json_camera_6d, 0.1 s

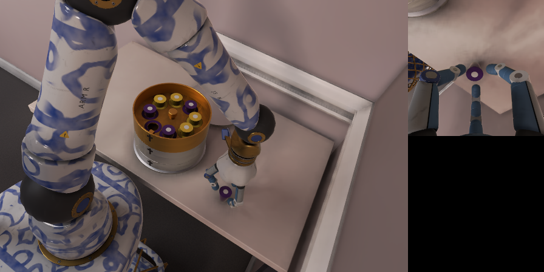R 60 135 706, -13 63 76, 96 29 -7, 43, tips 0 -29 146, 25 15 147, -26 15 147. Base. Camera 664, 14 -63 -77
{"arm": {"position": [0.060, 0.135, 0.706], "rotation": [0.260, -0.722, 0.641, 0.956, 0.285, -0.067], "gripper": 0.043, "thumb": [0.000, -0.029, 0.146], "index": [0.025, 0.015, 0.147], "middle": [-0.026, 0.015, 0.147]}, "base": [0.000, 0.000, 0.000]}

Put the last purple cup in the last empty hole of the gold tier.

{"arm": {"position": [0.059, 0.139, 0.710], "rotation": [0.261, -0.723, 0.640, 0.956, 0.285, -0.068], "gripper": 0.035, "thumb": [0.000, -0.024, 0.146], "index": [0.021, 0.012, 0.147], "middle": [-0.021, 0.012, 0.147]}, "base": [0.000, 0.000, 0.000]}
